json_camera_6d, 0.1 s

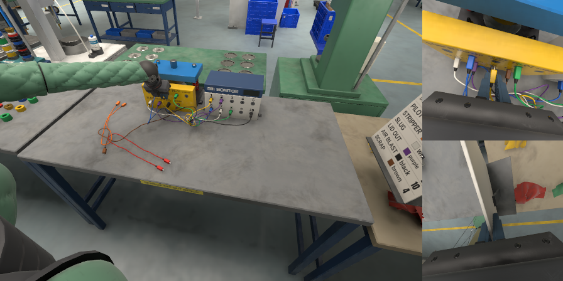R 688 -102 505, -20 66 72, 96 28 0, 4. L -238 -223 1006, 10 27 96, 98 14 -15, 12. Base. Head 19 45. Camera 667, 0 -71 -71
{"right": {"position": [0.688, -0.102, 0.505], "rotation": [0.206, -0.693, 0.691, 0.959, 0.284, -0.001], "gripper": 0.004}, "left": {"position": [-0.238, -0.223, 1.006], "rotation": [0.178, -0.952, 0.247, 0.979, 0.144, -0.147], "gripper": 0.012}, "base": [0.000, 0.000, 0.000], "head": [0.340, 0.777]}

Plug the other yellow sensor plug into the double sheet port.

{"right": {"position": [0.688, -0.104, 0.504], "rotation": [0.206, -0.692, 0.692, 0.957, 0.289, 0.004], "gripper": 0.000}, "left": {"position": [-0.238, -0.224, 1.008], "rotation": [0.179, -0.952, 0.248, 0.978, 0.146, -0.147], "gripper": 0.000}, "base": [0.000, 0.000, 0.000], "head": [0.339, 0.777]}
